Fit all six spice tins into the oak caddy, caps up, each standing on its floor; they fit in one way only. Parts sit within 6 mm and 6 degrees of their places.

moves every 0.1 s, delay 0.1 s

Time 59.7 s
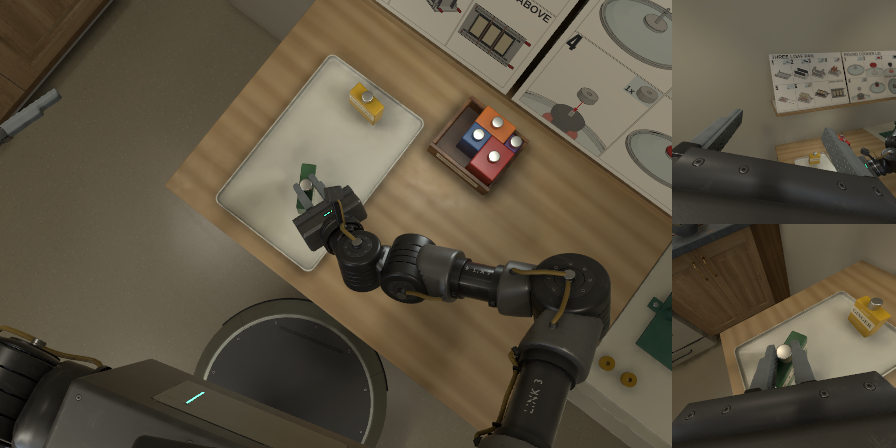C583 R490790305458559569585500552020e580724252 L412685323578507562559526423110e332726246

R550486522501519500500
R549487521500519499500
R548487521500519500500
R549487521500519500500
R550487521500518500500
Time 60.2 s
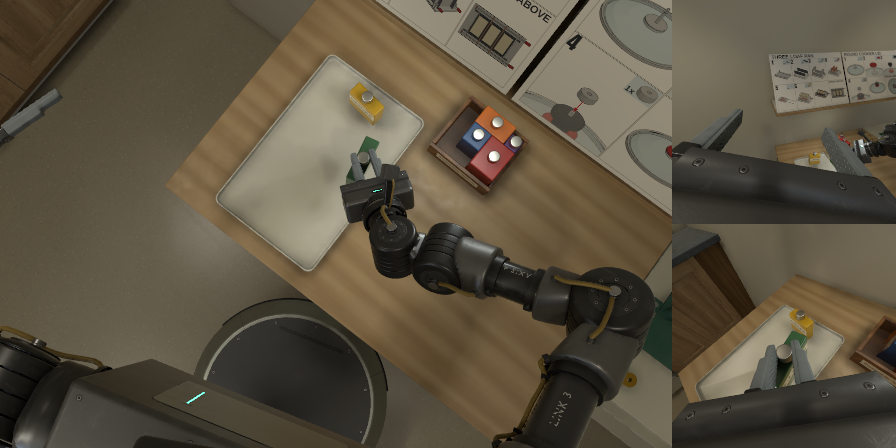C583 R518782317485559579598500518020e592719246 L412685323578507562559526423110e332726246

R548487520500515500500
R542489517500512500500
R530492513500508500500
R519494509
R510497505
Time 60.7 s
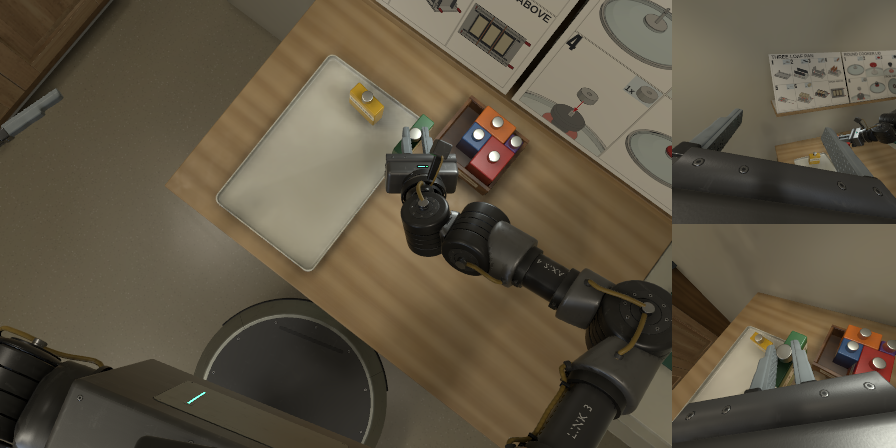C583 R536778325500559581600501500020e597717243 L412685323578507562559526423110e332726246

hold
hold
hold
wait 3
R510499505
R521499512
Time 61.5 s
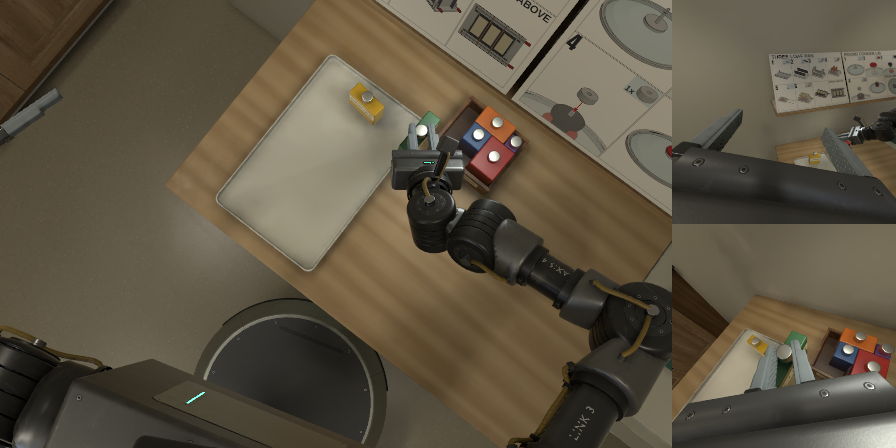C583 R539777326500559581600500500020e598716242 L412685323578507562559526423110e332726246

R533500519e509488497
R539501522500500499500e508489497
R541502523e508493495
R538503521e505495497
R529507516
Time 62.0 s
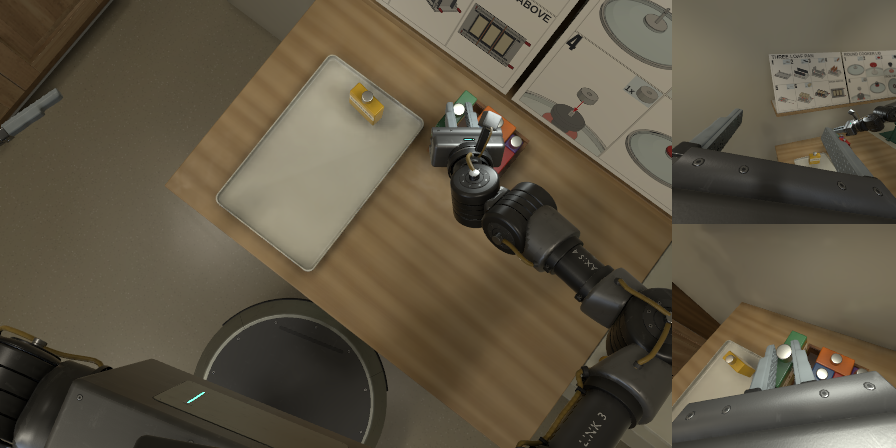C583 R556778336500559581600500500020e602712240 L412685323578507562559526423110e332726246

R520511511
R510517506
R504519502
R502521499
R502520498
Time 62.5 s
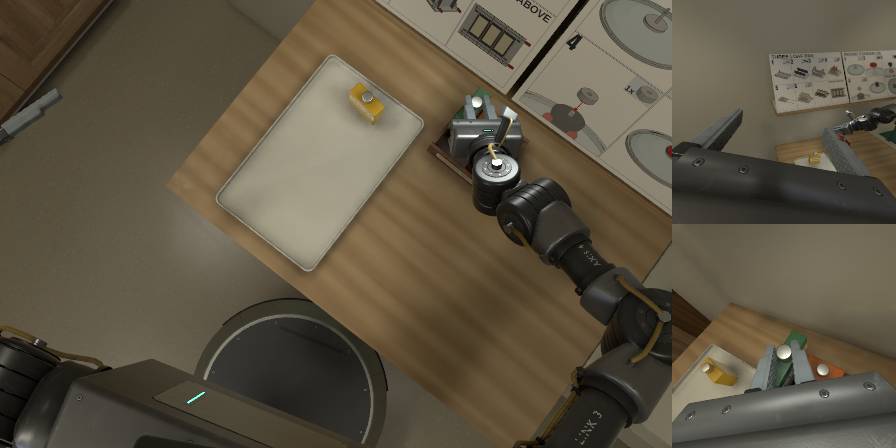C583 R563786341500559581600500500020e601714240 L412685323578507562559526423110e332726246

R501520497
R501520498
R501520499
R501518501
R500516500
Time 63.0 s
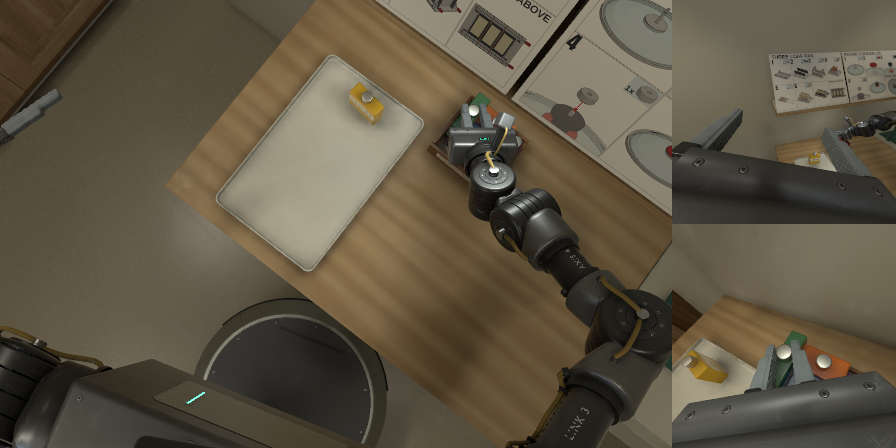C583 R564797340500559581600500500020e597722240 L412685323578507562559526423110e332726246

R500513500
R501510500
R501507500
R500503500
hold
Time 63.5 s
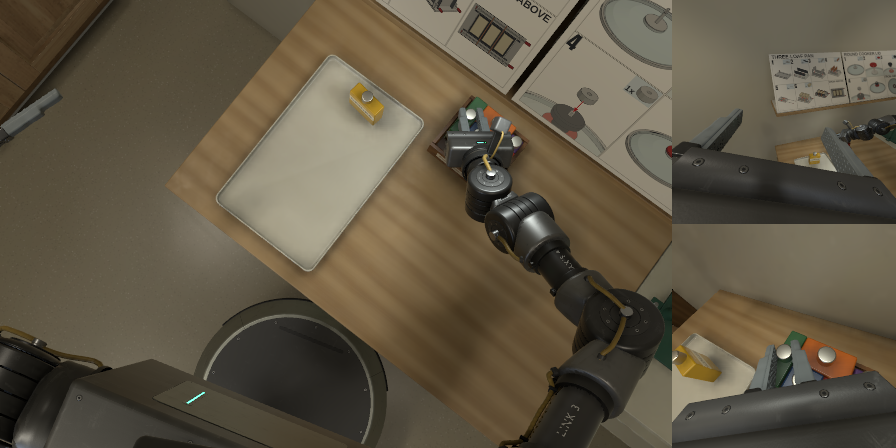C583 R564802340500559581600500500020e595725240 L412685323578507562559526423110e332726246

hold
R500500500500500500510
R500500500500500500509
hold
hold
hold
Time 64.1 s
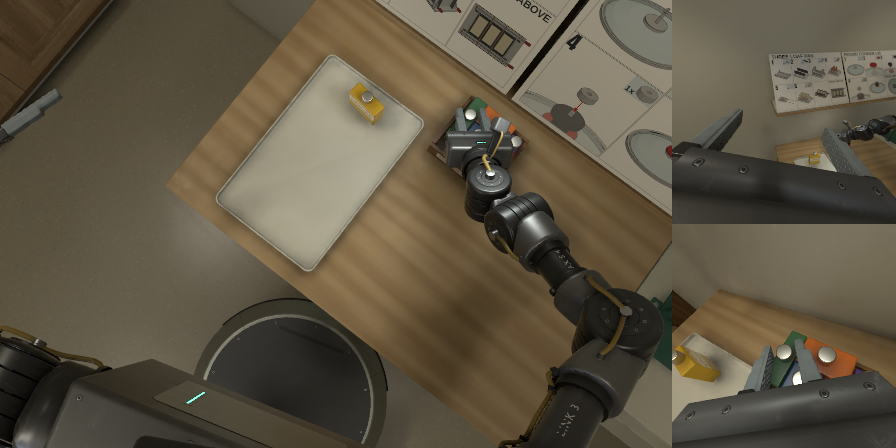C583 R564802340500559581600500500029e595725240 L412685323578507562559526423110e332726246

hold
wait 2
R500490498
R499480496500501500500
R490473495500506500500
R476474495500510500525
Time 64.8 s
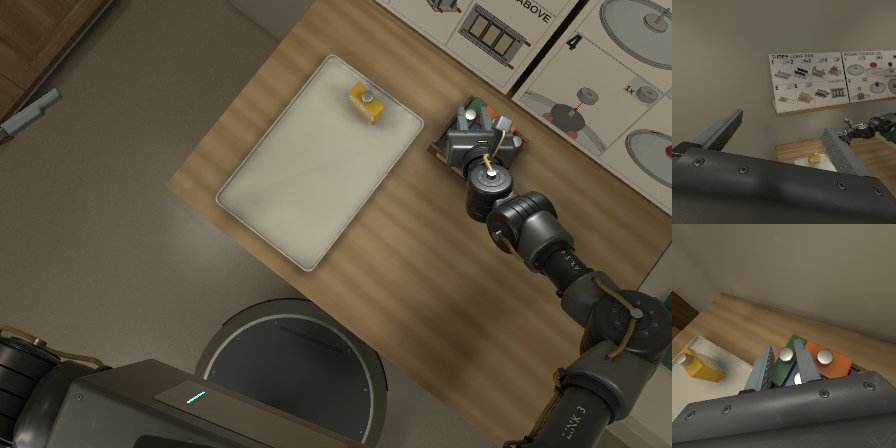C583 R563797339502559581600499498029e597723240 L412685323578507562559526423110e332726246

R461481499501512500500
R452491502501513500500
R446500503500514500500
R446503504500514500500
R447504504501514500500
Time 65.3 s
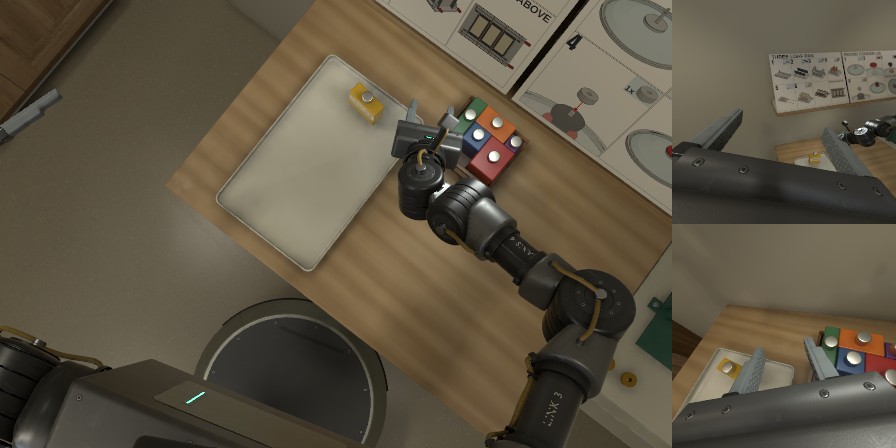C583 R539791340521559578596500474054e580729249 L412685323578507562559526423110e332726246

R449503503501513500500
R452503502501511500500
R458503502500508500500
R469502501500505500500
R479502501500503500500
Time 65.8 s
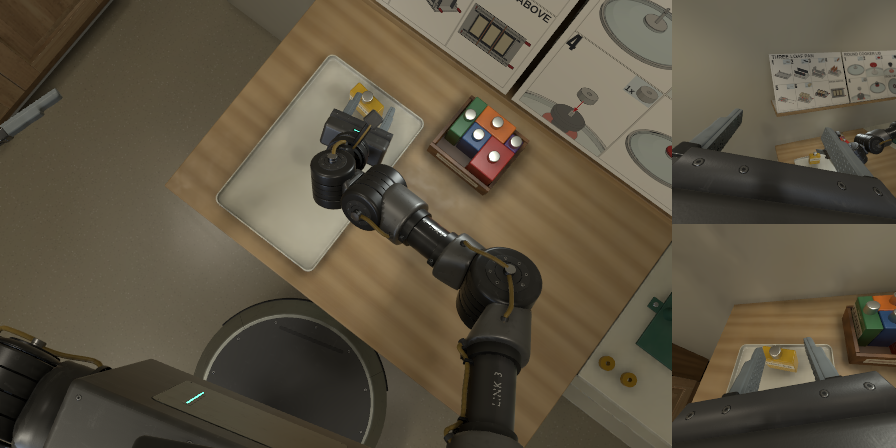C583 R517793341534558574591500458054e559735255 L412685323578507562559526423110e332726246

R491500501
R496500500
hold
hold
hold
R503507506
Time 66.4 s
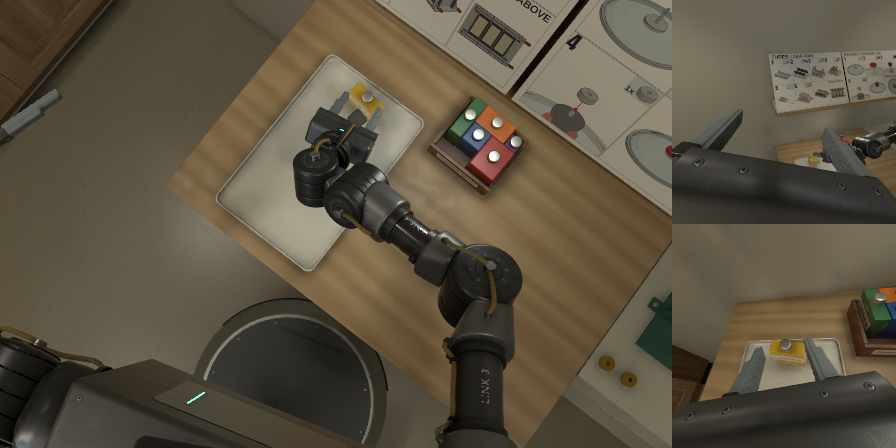C583 R513793341535558573590500456054e552736256 L412685323578507562559526423110e332726246

R507515512
R508521516
R508523517
R506520513
R504514508
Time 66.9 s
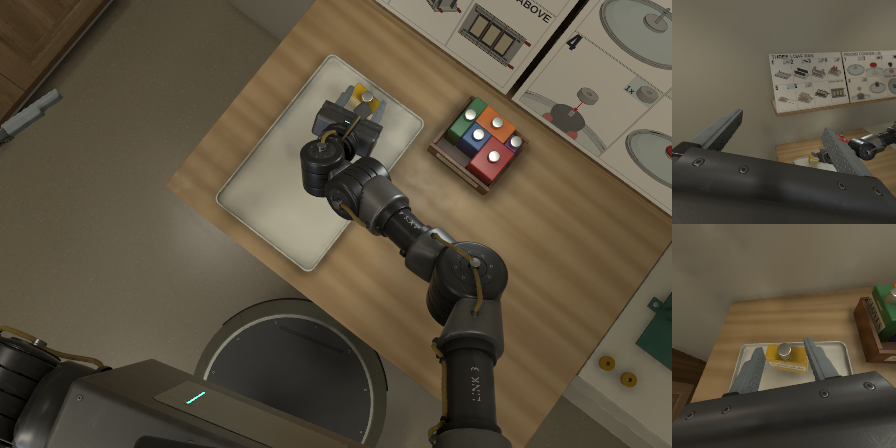C583 R517802348536558573590500456054e545736257 L412685323578507562559526423110e332726246

R501507503
R501502501
hold
R501500500500500500460
R500500500500500500460
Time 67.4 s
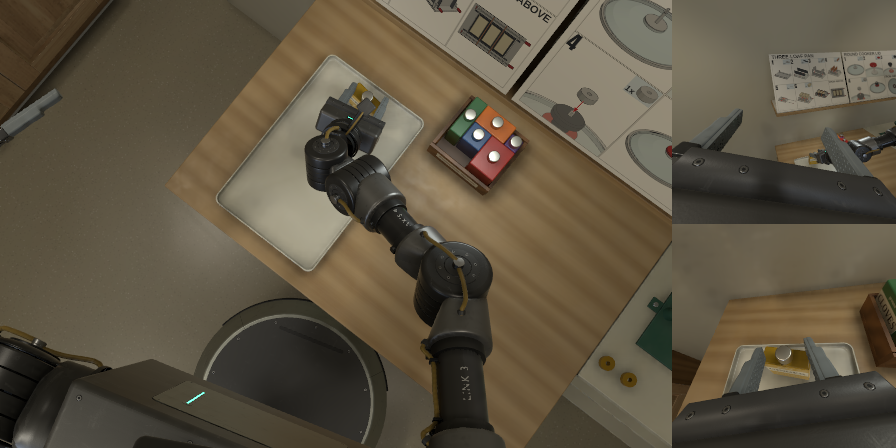C583 R517805350535558573590500457054e543737257 L412685323578507562559526423110e332726246

R500500500500500500460
R500499500500500500460
R500499499500500500464
hold
hold
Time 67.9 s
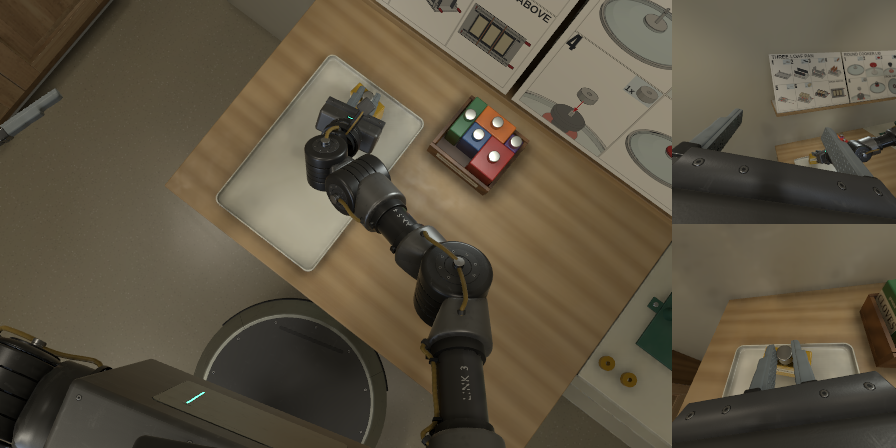C583 R517804349535558573590500457020e543737257 L412685323578507562559526423110e332726246

R501500500
hold
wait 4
R500491500
R500482499
R503473496500499500500
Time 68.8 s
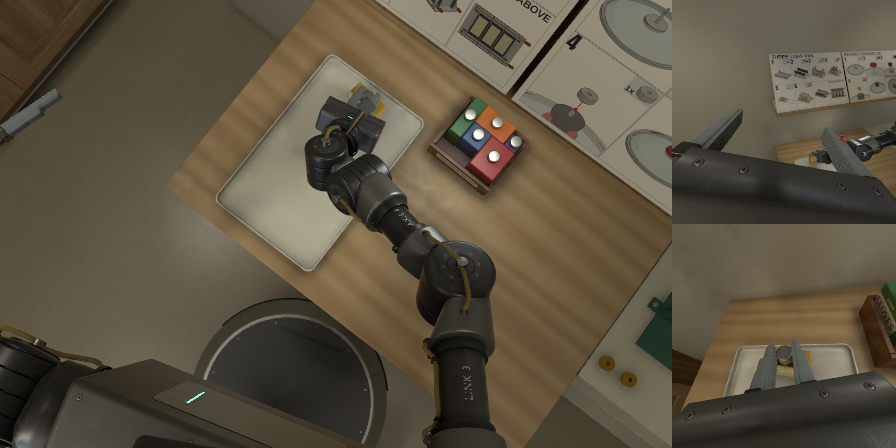C583 R517801349535558573590500457020e545736257 L412685323578507562559526423110e332726246

R508468492500498500500
R517466484500497500500
R523469475500497500500
R527473470501496500500
R528476470501496500500
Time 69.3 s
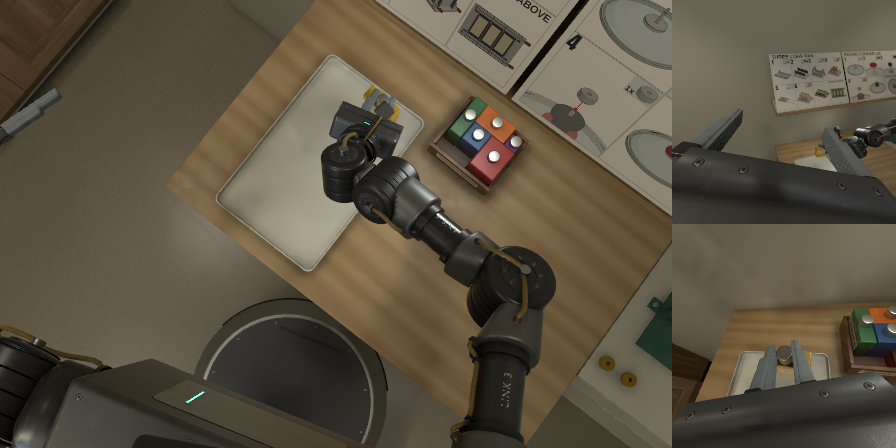C583 R525785340531558575592500462020e568733253 L412685323578507562559526423110e332726246

R526480473500496500500
R521483477
R515488483500499500500
R511491488
hold
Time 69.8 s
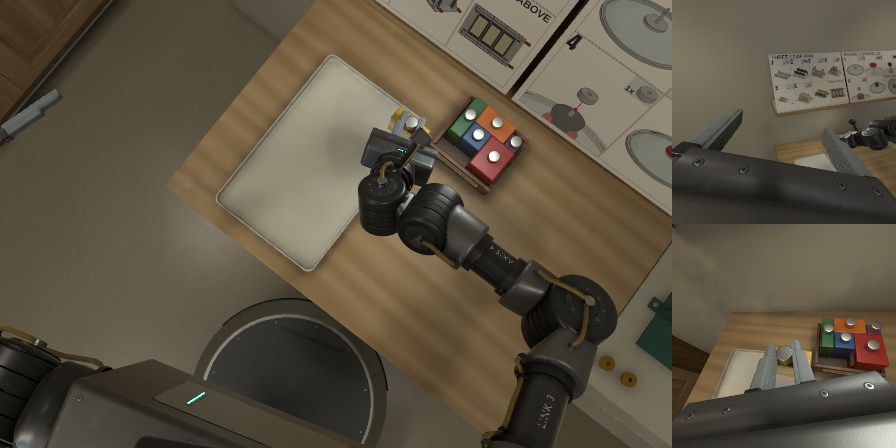C583 R535777329528558577594501466020e583733244 L412685323578507562559526423110e332726246

R502499498
hold
hold
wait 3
R509500499
R519500498
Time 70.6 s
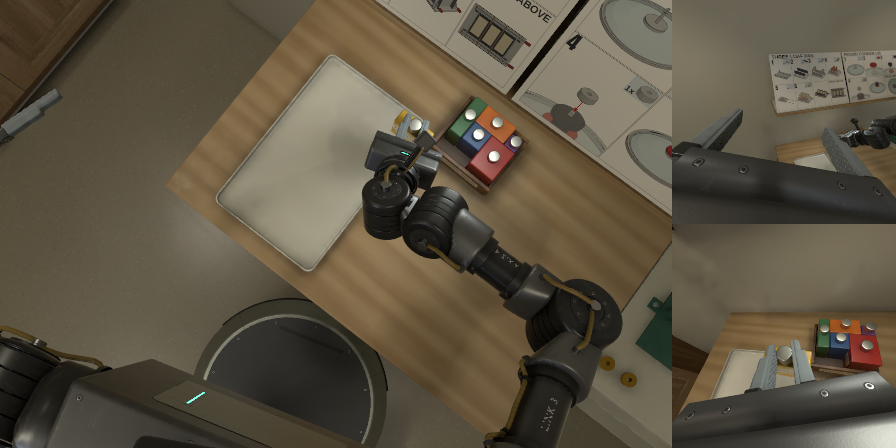C583 R537777328528558577594500465020e584733244 L412685323578507562559526423110e332726246

R530500497
R537501496
R537502497
R533504497
R525507498
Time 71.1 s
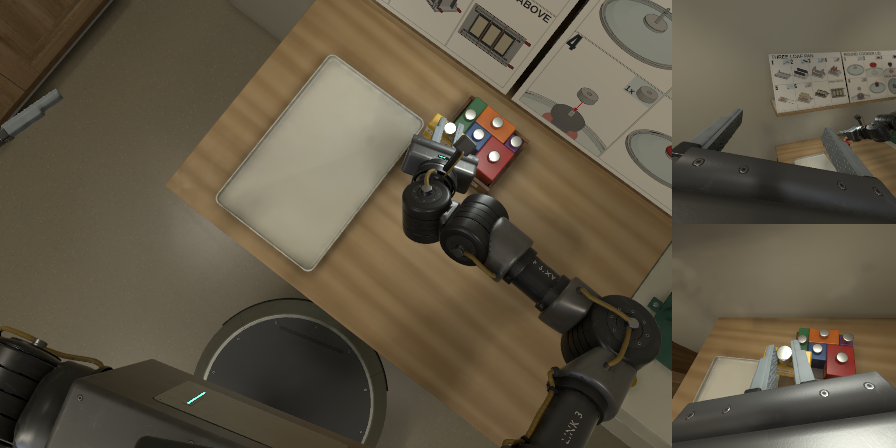C583 R552778327528558577594500465020e594728239 L412685323578507562559526423110e332726246

R518511498
R509515499
R504520499
R503520500
R504520500
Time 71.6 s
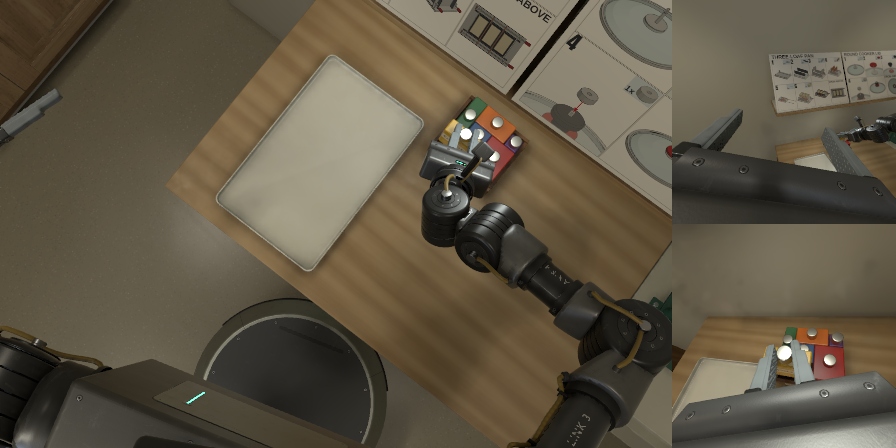C583 R559786327528558577594500465020e598725237 L412685323578507562559526423110e332726246

R503520500
R501521499
R500519500
R500518500
R500516500
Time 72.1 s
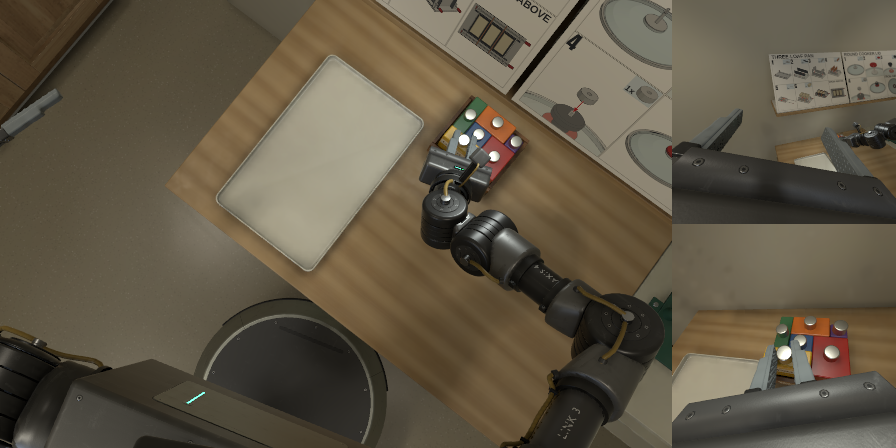C583 R560797327528558577594501465020e595727239 L412685323578507562559526423110e332726246

R500514499
R500511500
R501507500
R500503500
hold
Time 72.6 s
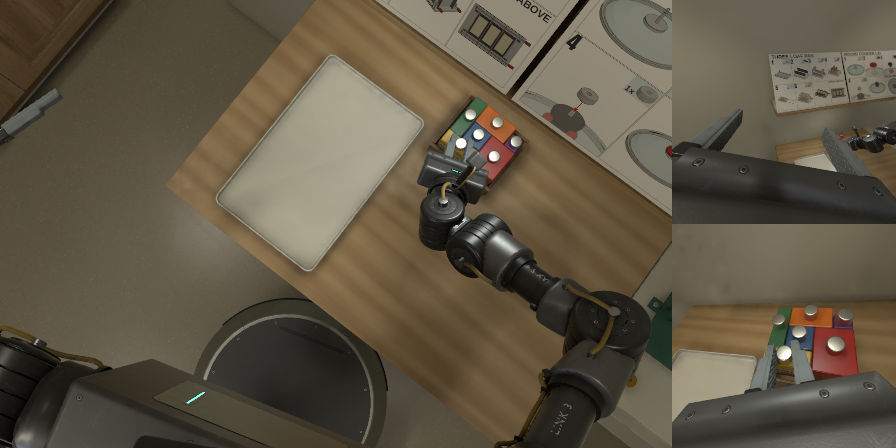C583 R560802327528558577594501466020e593729239 L412685323578507562559526423110e332726246

hold
hold
R501500500500500500510
R501500500500500500509
hold
hold
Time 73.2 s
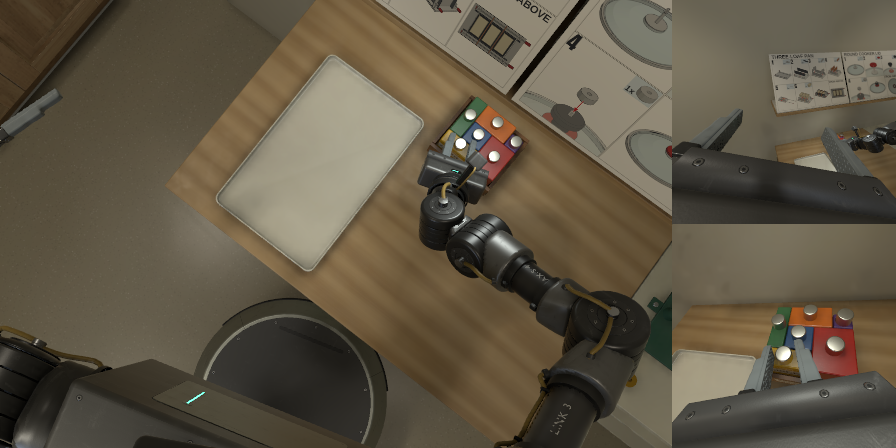C583 R560802327528558577594500465029e593729239 L412685323578507562559526423110e332726246

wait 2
R499491497
R497481493
R495471486
R493468479500500500540
R491470473500500500540
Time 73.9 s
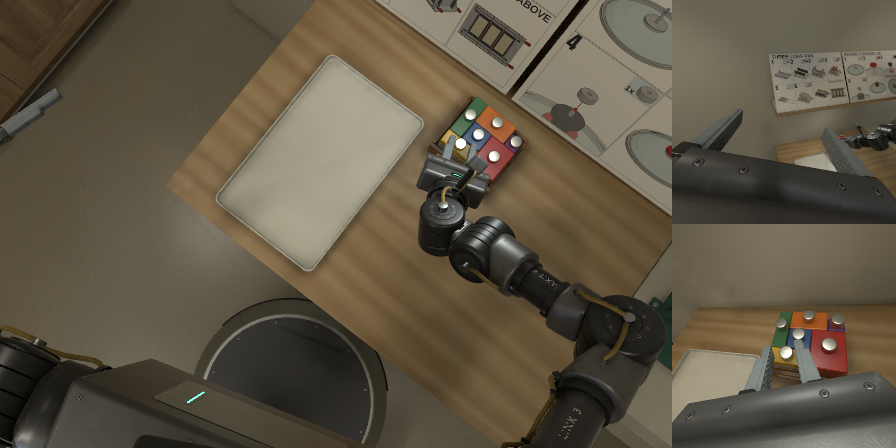C583 R558792321528558577594500465032e598725237 L412685323578507562559526423110e332726246

R489478470500500500540
R491486474500500500534
R493492481
R496497491
hold
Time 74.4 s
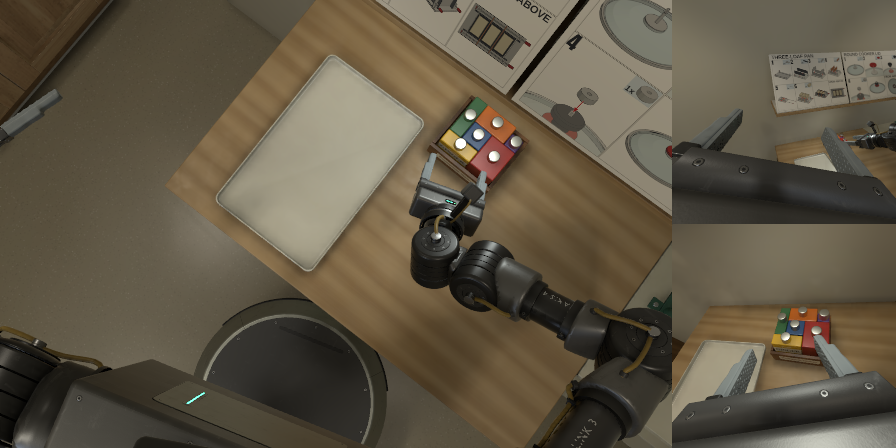C583 R554785310528558577594500466080e602723234 L412685323578507562559526423110e332726246

R500500500
hold
hold
hold
hold
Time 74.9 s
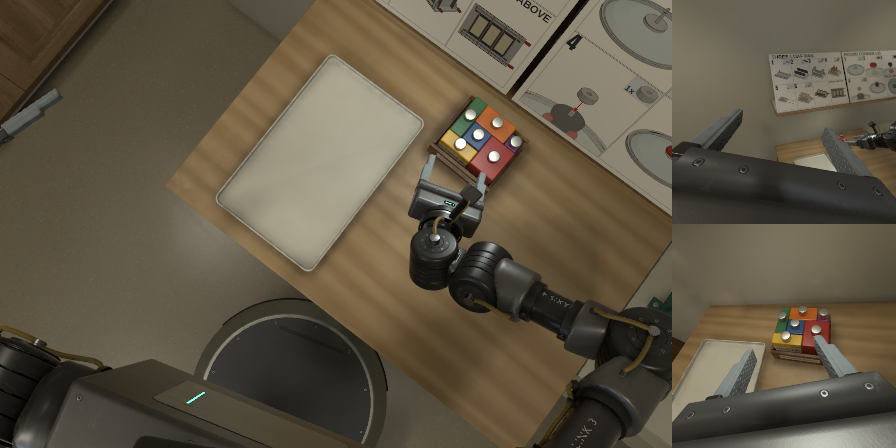C583 R554785310528558577594500466080e602723234 L412685323578507562559526423110e332726246

hold
hold
hold
hold
hold
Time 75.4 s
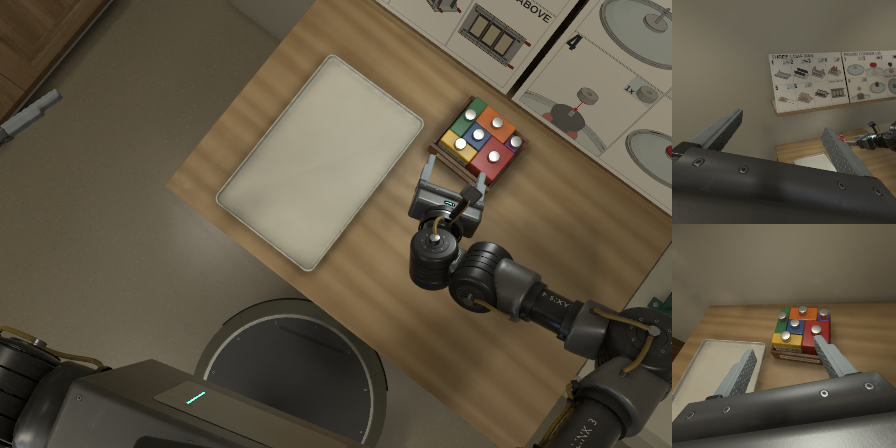C583 R554785310528558577594500466080e602723234 L412685323578507562559526423110e332726246

done
